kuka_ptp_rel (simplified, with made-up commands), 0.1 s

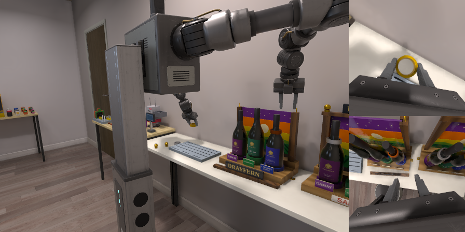R joints 105 52 -112 120 -61 -9 -54, 513 -295 390, 30 17 -94, 49 -87 0, 41. L joints 73 54 -123 90 -22 -40 -38, 554 486 156, 52 26 -82, 44 -90 0, 52. Torso joints 911. Base. Camera -370 -844 542, 49 85 -19, 86 -50 -4

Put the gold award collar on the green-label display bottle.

R: PTP_REL {A1 0.04, A2 -0.04, A3 0.01, A4 0.09, A5 -0.05, A6 -0.03, A7 0.12}
L: PTP_REL {A1 1.24, A2 -0.52, A3 0.92, A4 3.03, A5 -2.73, A6 -1.59, A7 0.84}
L: GRIP(47.6)
